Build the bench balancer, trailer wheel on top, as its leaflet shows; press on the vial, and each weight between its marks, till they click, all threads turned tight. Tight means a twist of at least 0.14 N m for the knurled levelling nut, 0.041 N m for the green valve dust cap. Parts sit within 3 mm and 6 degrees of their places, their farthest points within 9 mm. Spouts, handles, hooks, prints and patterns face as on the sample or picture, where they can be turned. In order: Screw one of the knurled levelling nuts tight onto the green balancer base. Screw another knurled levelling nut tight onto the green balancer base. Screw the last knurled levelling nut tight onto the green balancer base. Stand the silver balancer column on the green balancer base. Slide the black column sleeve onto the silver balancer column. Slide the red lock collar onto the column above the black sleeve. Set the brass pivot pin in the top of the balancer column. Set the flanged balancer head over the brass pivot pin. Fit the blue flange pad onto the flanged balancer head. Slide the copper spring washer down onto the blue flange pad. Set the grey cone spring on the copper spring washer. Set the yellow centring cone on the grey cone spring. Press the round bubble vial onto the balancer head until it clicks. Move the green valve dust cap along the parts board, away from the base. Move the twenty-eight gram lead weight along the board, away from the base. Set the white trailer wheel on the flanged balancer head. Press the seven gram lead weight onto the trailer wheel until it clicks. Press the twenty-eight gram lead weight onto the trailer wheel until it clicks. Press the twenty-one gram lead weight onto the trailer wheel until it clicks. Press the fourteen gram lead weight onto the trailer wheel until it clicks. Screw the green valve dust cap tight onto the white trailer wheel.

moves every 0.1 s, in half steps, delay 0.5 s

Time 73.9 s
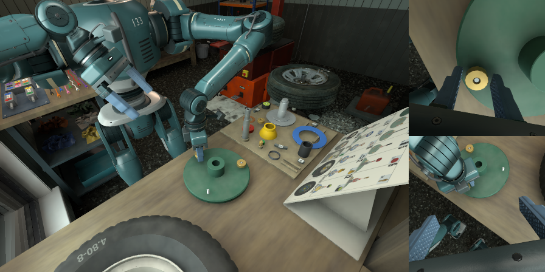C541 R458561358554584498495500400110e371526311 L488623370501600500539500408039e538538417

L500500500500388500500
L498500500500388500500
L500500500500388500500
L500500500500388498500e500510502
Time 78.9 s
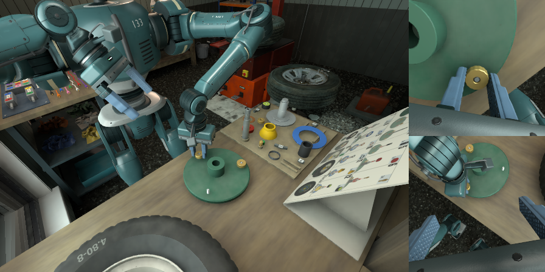C541 R458561358554584498495500400110e371526311 L488623370501600500406500534029e536533415

hold
hold
hold
L500478502500496500500
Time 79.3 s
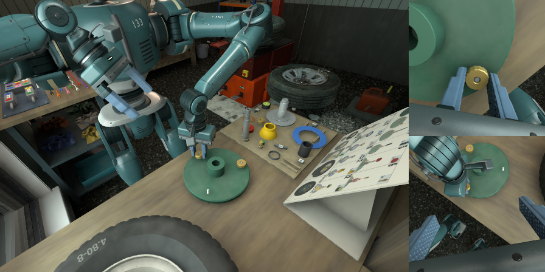C541 R458561358554584498495500400110e371526311 L489623370501600500406500535039e536533415

L505454505500486500504
L521440515500456498500
L536440528502426500500e522462553
L545448537500404500500e526466566
L547460538500398500500e524476569
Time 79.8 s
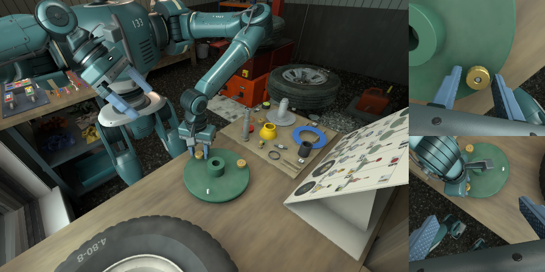C541 R458561358554584498495500400110e371526311 L489622370501600500406500534042e536532415

L549464538502396500500e520480568
L549464538502396500500e516482568
L549464538500396500500e513484571
L549464538500396500500e511488575
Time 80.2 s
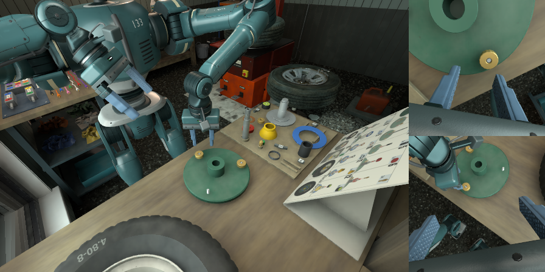C541 R458561358554584498495500400110e371526311 L494611374501600500400501498046e539526422

L549464538500396500500e507490574
L549464538502394498500e505490572
L547464538502396498500e500492567
L549466536500396498500e498498569
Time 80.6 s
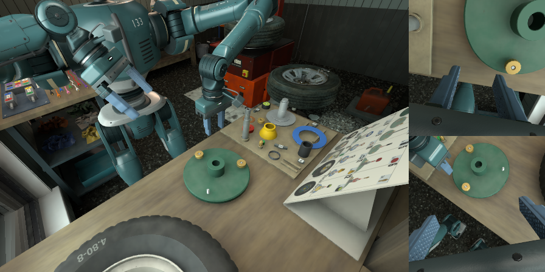C541 R458561358554584498495500400110e371526311 L505602383500600500435500424046e545521441

L549468538500396500500e496502568
L549472538500396500500
L549482538500396500500
L549494538502396500500e496532560
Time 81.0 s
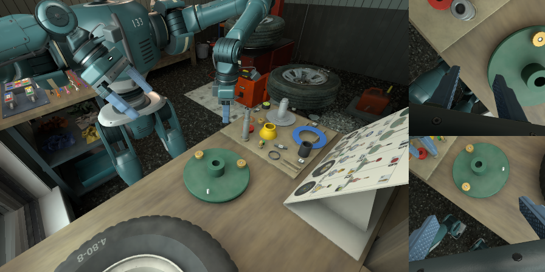C541 R458561358554584498495500400110e371526311 L515594391501600500505500400046e546519456

L549514538502396500500
L549532538502396498500
L549546538502394498500
L549554538500396498500
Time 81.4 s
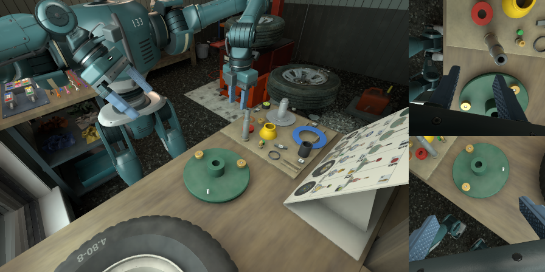C541 R458561358554584498495500400110e371526311 L525589399500600499572499430046e545521470

L550560540500396500500
L549560538500396500500
L549560538500396498500
L549558538500398498500
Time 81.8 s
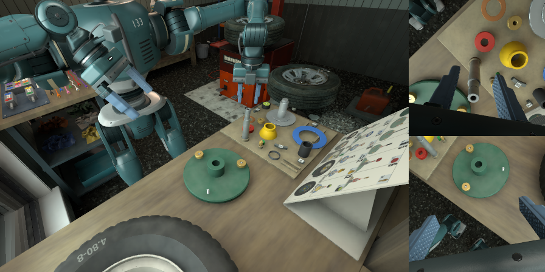C541 R458561358554584498495500400110e371526311 L536594407500600500600500498046e544528480

L542550533500410498500
L533540527500428498500
L519524515500458500500
L507508505500484500500
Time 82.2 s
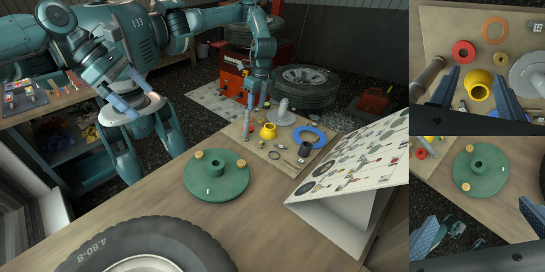C541 R458561358554584498495500400110e371526311 L546607414500600500574500567046e541535487

hold
hold
L500518500
L498536500500502500500
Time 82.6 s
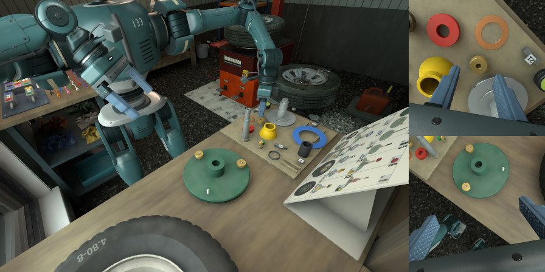C541 R458561358554584498495500400110e371526311 L553615420500600500531500595046e540538490

L498542500e506510489
Re500504498 L500536500e505512491
L500528500
L500524500
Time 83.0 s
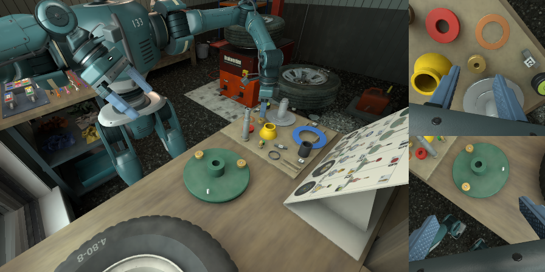C541 R458561358554584498495500400110e371526311 L553616420501600500530500595046e540538490

hold
L500504500
hold
L500500500500500500479
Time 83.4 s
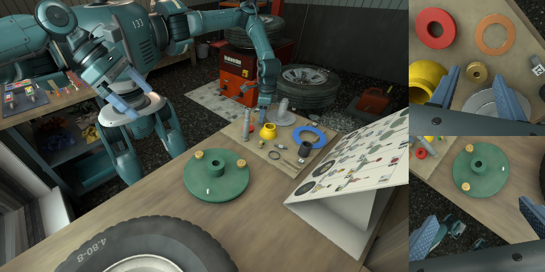C541 R458560358554584498495500400110e371526311 L553624420500600500531500595046e541539488

hold
hold
hold
hold
hold
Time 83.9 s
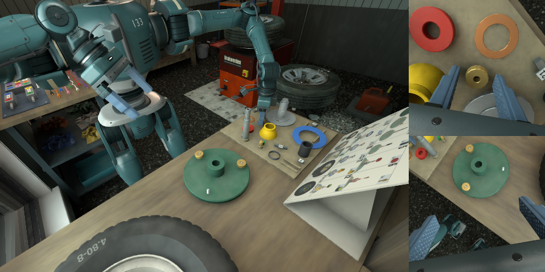C541 R458561358554584498495500400110e371526311 L553626420501600500531500595046e542540487

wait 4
L498478498
L495452493500498500500
L483426475500492500500
L472414458500484500500
L466408445500480500500
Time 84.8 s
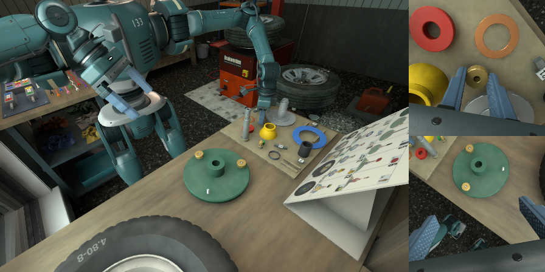C541 R458561358554584498495500400110e371526311 L553626420501600500531500595029e542540487

L461410442500480500500
L461412442500480500500e516466450
L461414440500478500500
L455424431500476502500
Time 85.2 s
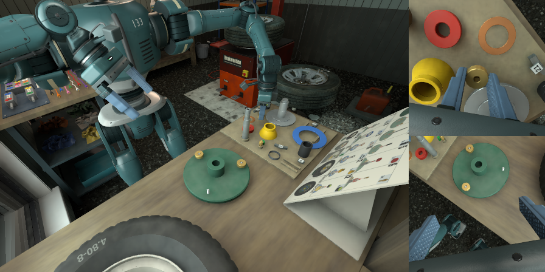C541 R458561358554584498495500400110e371526311 L551615417501600500527500596029e541538487

L448444424500472502500
L442472413500468500500
L439500407500466500500
L439526407500466500500e501484390
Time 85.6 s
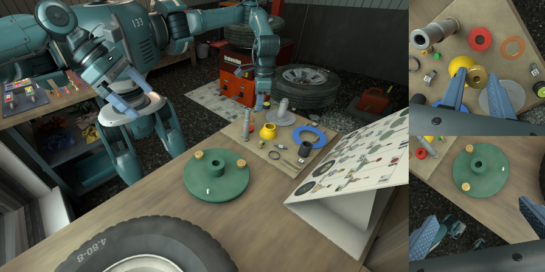C541 R458561358554584498495500400110e371526311 L543596405501600500512500599029e545531478

L441536411498466500500e493492392
L442542413498468500500e487502395
L442544415498468500500e482512398
L442544413500468500500e473514395
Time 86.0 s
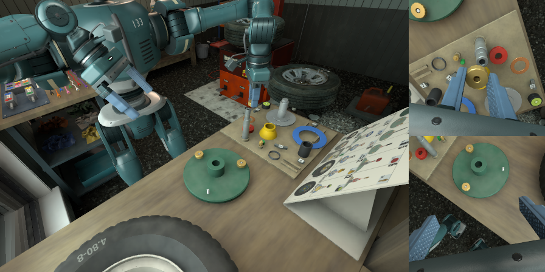C541 R458561358554584498495500400110e371526311 L534586391501600500495500600029e547526464

L444544413500468500500e465518396
L444544413498468500500e458520400
L444544413498468500500e453526407
L442542413498468498500
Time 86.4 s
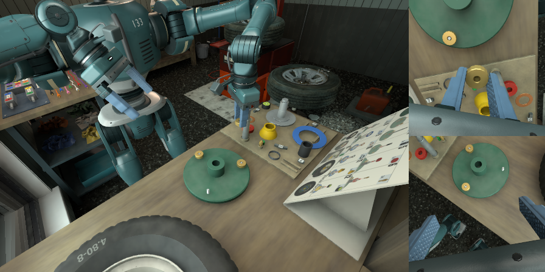C541 R458561358554584498495500400110e371526311 L519594370501600501468500595029e544525436

L444542416498470498500
L455534431498474500500
L467526449500480500500
L483512473
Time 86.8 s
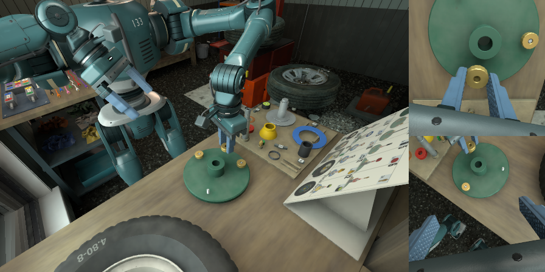C541 R458561358554584498495500400110e371526311 L507603352500600501447500585029e536530415

L494504491
L504498499498500500500
hold
L502502500
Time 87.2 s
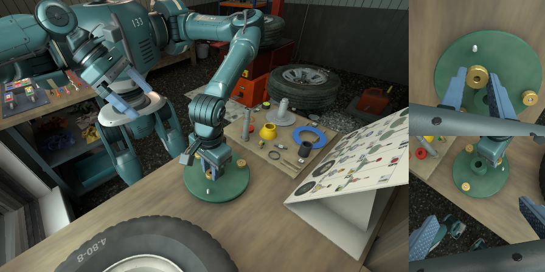C541 R458561358554584498495500400110e371526311 L497611336500600500431500573029e525536400

L502516498
L504532499
L504534499
L502524500
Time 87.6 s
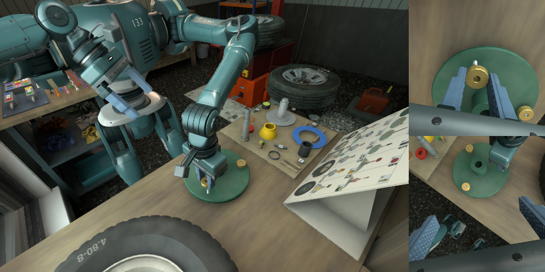C541 R458561358554584498495500400110e371526311 L495612334501600500429500571029e524536399

L500518500
L500516500
L500518500
L500514500
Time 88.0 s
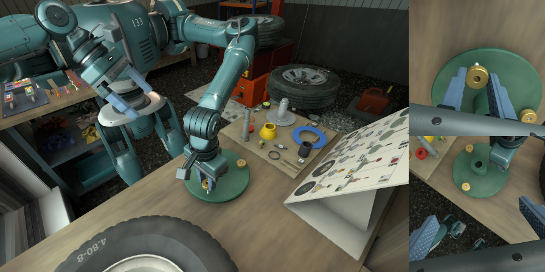C541 R458561358554584498495500400110e371526311 L496616333500600500429500571029e523539399

L500510500
hold
hold
hold
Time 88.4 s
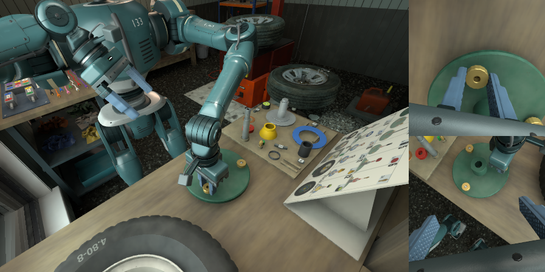C541 R458561358554584498495500400110e371526311 L496620333500600500429500571029e523541398

L502502500498544500500
L502502500498590500500
L500504500500612500500
L500504500500612498500
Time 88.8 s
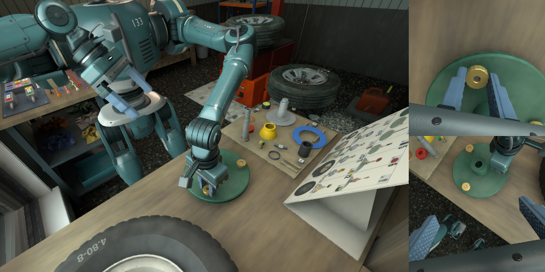C541 R458561358554584498495500400110e371526311 L496621333500600500429500571029e523542398

L500502500500614500500
L500502500500616500500
L500502500500614500500
L500502500500614500500
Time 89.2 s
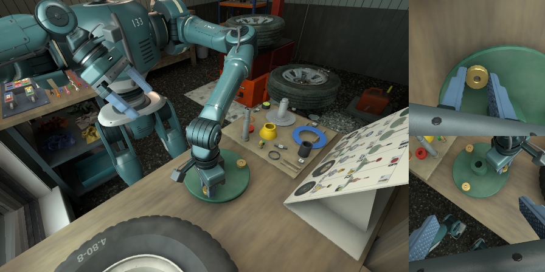C541 R458561358554584498495500400110e371526311 L496621333500600500472500596029e523542399

L500502500500614500500
L500502500500614500500
L500502500500614500500
L502502502500616500500
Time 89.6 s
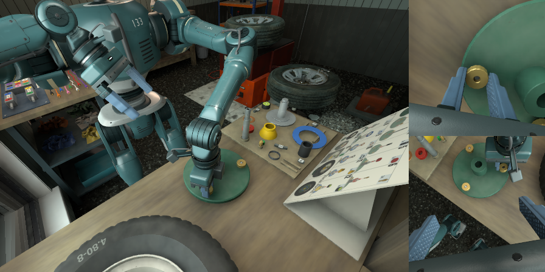C541 R458561358554584498495500400110e371526311 L496621333500600500551500586029e523543399

L502502502500614500500e500498498
L502504502500614500500
L502504502500614500500
L502504502500616500500
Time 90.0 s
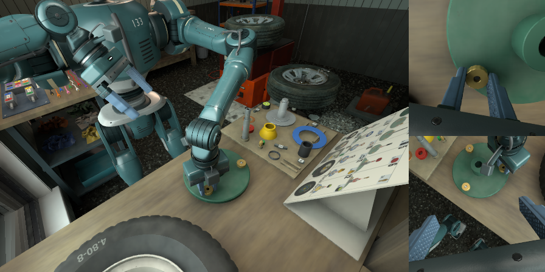C541 R458561358554584498495500400110e371526311 L496621333500600500598500522029e523544399

L502502502500614500500
L502502502500614500500
L502502500500614500500
L502502500500614500500
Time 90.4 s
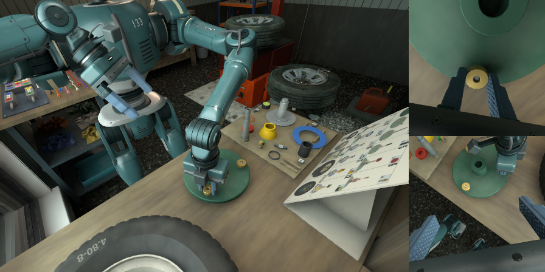C541 R458561358554584498495500400110e371526311 L496621333500600500582499443029e523544399

L502502500500614500500
L502502500500614500500
L502502500500614500500
L502504500500614500500
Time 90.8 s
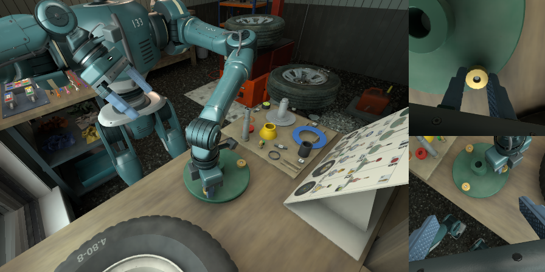C541 R458561358554584498495500400110e371526311 L496621333500600500515500401029e524545399

L502504500500614500500e500496502
L502504500500614500500
L502502500500616500500
L502502500500606500500
